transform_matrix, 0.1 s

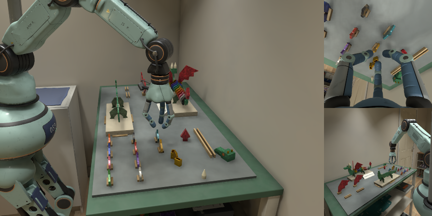R 535 -231 113, 0 0 -100, 98 21 0, 26, tips 0 -21 147, 18 10 147, -18 10 146. Base. Camera 449 -1036 514, 11 91 -39, 99 -11 1
matrix: -0.208 0.978 0.001 0.535 0.978 0.208 0.001 -0.231 0.000 0.002 -1.000 0.113; gripper: 0.026; thumb: 0.000 -0.021 0.147; index: 0.018 0.010 0.147; middle: -0.018 0.010 0.146
base: 0.000 0.000 0.000

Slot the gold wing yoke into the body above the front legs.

matrix: -0.211 0.978 0.007 0.558 0.978 0.211 -0.002 -0.271 -0.003 0.006 -1.000 0.095; thumb: 0.000 -0.022 0.147; index: 0.018 0.010 0.146
